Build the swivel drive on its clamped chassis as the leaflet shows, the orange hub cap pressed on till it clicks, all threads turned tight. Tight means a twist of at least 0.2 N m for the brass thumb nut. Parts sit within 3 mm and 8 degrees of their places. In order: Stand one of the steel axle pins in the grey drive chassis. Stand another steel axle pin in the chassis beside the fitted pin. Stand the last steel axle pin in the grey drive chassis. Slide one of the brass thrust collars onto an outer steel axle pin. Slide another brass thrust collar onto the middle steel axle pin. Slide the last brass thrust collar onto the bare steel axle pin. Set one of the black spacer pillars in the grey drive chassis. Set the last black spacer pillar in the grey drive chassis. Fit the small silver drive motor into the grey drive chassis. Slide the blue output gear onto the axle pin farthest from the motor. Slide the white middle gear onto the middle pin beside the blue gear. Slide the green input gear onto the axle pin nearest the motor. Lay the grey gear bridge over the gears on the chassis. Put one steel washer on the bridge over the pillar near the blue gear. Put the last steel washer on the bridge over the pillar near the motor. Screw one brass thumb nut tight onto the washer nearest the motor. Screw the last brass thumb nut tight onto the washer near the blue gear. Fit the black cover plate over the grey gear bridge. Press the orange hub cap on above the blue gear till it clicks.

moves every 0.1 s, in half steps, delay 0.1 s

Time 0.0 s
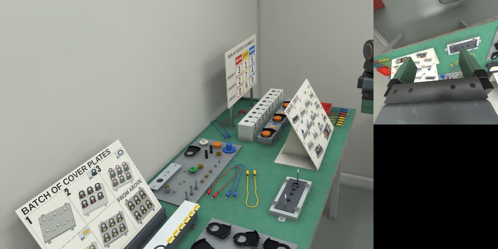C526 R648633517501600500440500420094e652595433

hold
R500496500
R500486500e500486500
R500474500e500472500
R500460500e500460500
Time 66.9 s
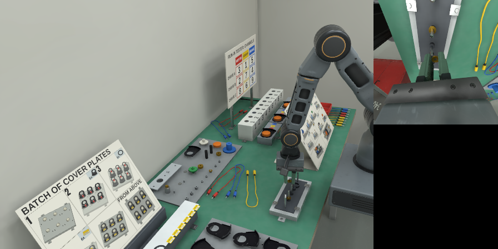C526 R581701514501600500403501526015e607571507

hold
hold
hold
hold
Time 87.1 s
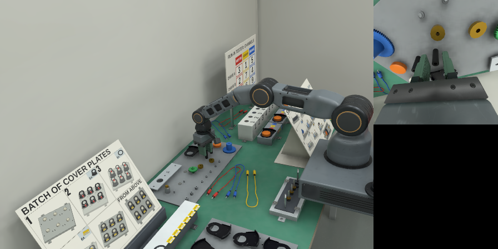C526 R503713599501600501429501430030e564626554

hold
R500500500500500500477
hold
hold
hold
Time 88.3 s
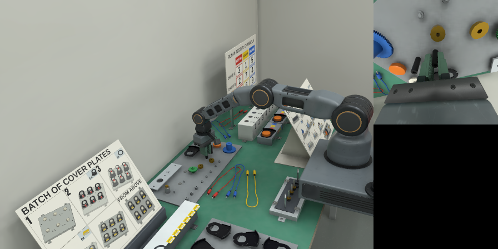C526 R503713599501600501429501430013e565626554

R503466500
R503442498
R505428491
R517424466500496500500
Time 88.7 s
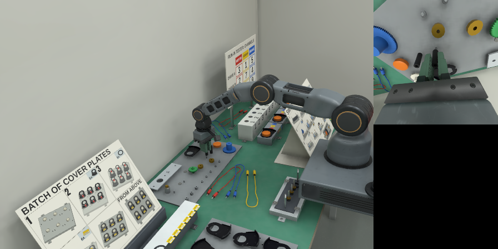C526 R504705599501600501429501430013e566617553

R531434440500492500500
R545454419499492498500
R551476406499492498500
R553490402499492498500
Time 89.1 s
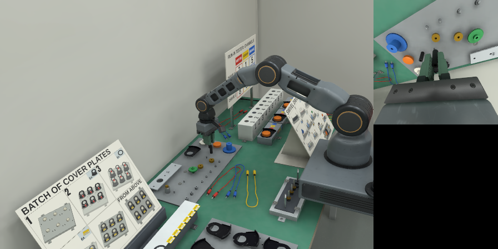C526 R511693585500600501432501426013e571595545

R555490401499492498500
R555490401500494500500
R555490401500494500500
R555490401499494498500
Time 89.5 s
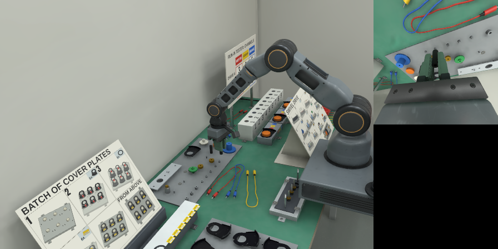C526 R522691564500600501436501423013e577581534

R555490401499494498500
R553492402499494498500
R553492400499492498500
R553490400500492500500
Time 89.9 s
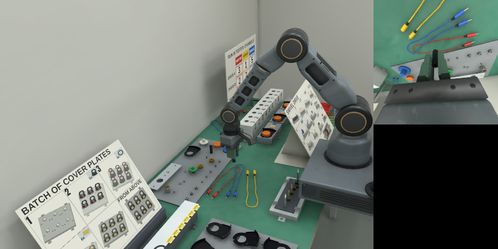C526 R533689543501600501440501420013e584572523

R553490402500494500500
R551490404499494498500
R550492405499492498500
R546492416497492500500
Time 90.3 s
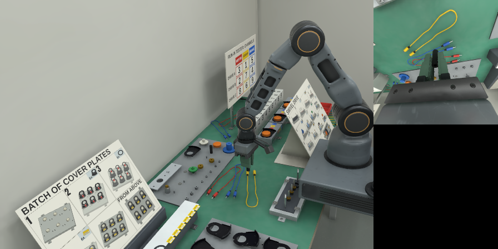C526 R544687522501600502444502417013e592566513

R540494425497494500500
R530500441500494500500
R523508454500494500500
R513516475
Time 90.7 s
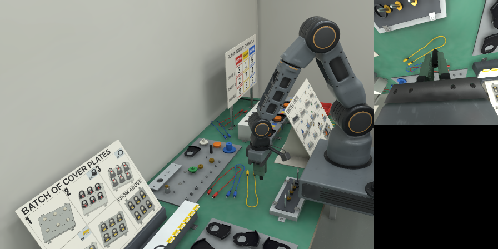C526 R552686507500600502449502414013e596564508

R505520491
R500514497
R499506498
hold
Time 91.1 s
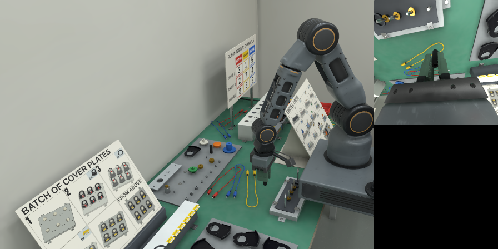C526 R553689505500600501449501414013e594565507

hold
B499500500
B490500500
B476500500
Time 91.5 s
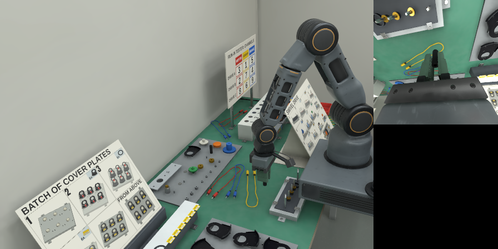C526 R553689505500600501449501414013e595565506

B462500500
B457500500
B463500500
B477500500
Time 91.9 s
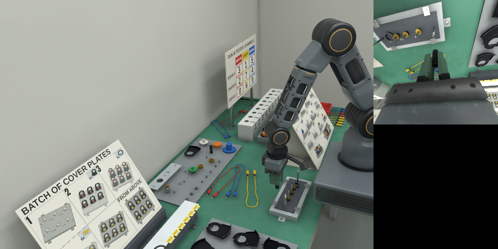C526 R567689496500600501449501414013e609565498

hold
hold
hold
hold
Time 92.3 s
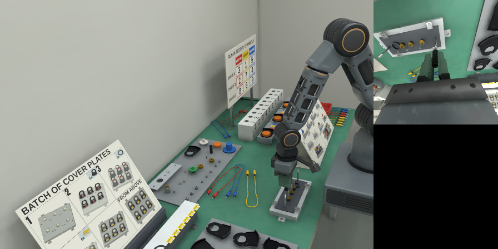C526 R569689495500600501449501414013e610565497

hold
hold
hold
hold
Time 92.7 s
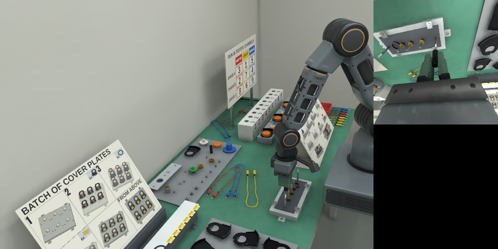C526 R569689495500600501449501414013e610565497

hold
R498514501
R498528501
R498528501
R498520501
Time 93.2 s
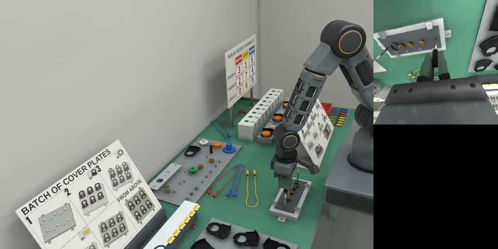C526 R569693495501600501449501414013e606567497

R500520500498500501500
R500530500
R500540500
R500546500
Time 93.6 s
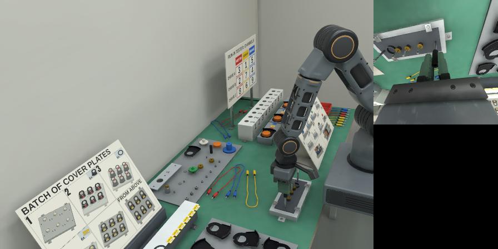C526 R569699495500600500449500414013e600571496

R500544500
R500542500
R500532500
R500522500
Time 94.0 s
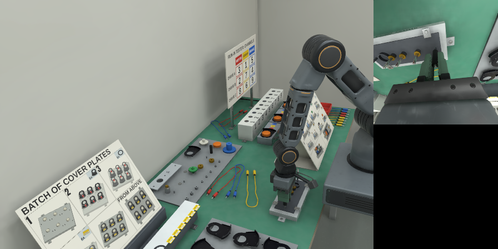C526 R569708495500600500449500414013e593577496

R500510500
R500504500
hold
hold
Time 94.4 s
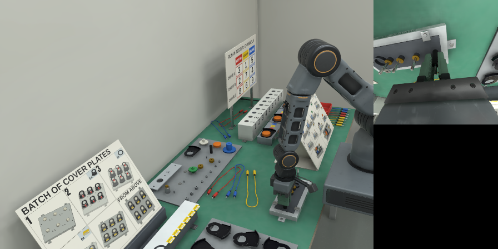C526 R569710495500600500449500414013e592578496

R501502502500500500510
R501502502500500500508
hold
R500502500
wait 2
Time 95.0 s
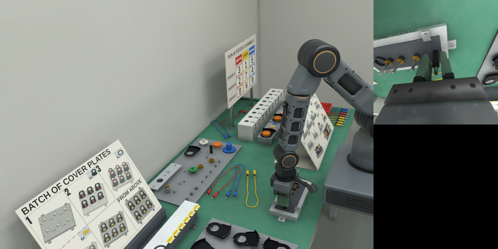C526 R569710495500600500449500414021e592578496

hold
hold
R500486500
R501468502
R500446503
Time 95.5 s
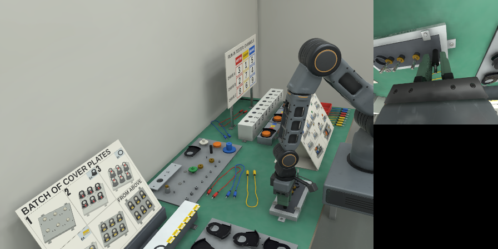C526 R569707495500600500449500414021e594576496

R497434510500500500508
R486436537
R472448565
R461474586
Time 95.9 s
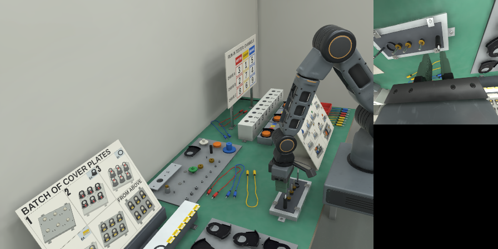C526 R566694502500600500449500414022e604568501

R459498593
R460510598
R458512599502500499500
R457512600
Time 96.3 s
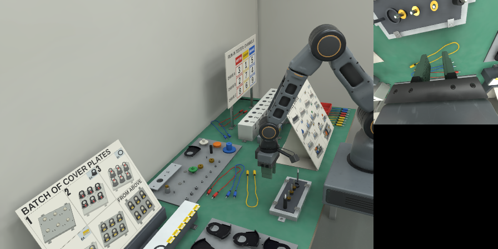C526 R558694523500600500449500414029e600572511

R457514600
R457512600
R458512599
R457512597
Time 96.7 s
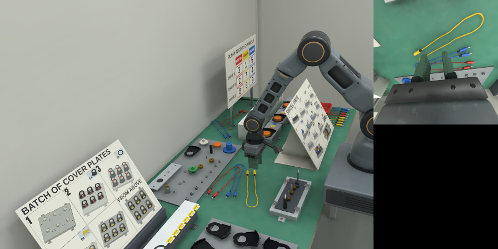C526 R549697544501600500449500414029e595579522

R457514597
R458512599
R460512598
R457512597
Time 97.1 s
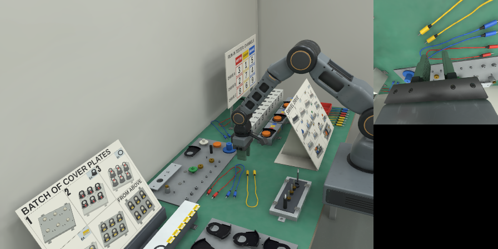C526 R541699565501600500449500414029e591589533

R457512597
R460510595
R460510592
R463510580
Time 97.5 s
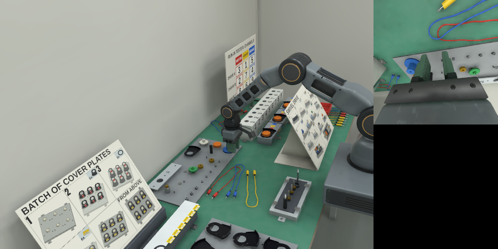C526 R533701585501600500449500414029e588604542

R470510569
R475512555
R481518543
R489522524
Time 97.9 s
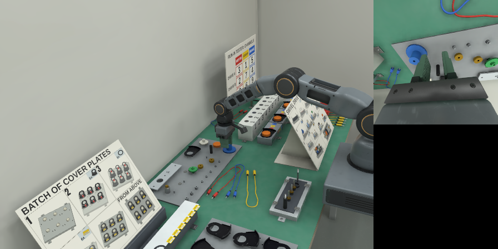C526 R528704598501600500449501414029e586618548

R496522511
R498512504
hold
hold
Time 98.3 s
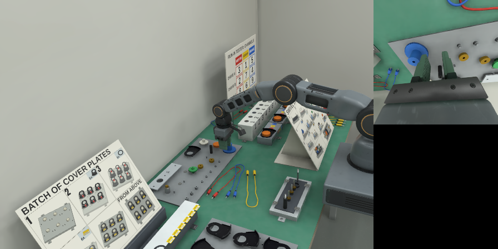C526 R527707599501600500449501414029e585623549

hold
B504500500
B517500500
B532500500
B543500500
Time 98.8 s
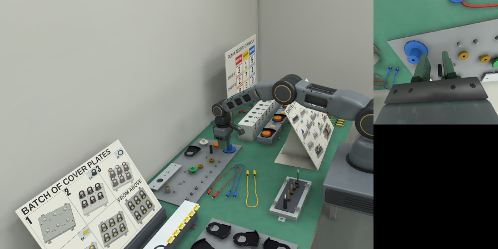C526 R524706601500600501449501414029e580622552

B543500499
B532500499
B516500500
hold
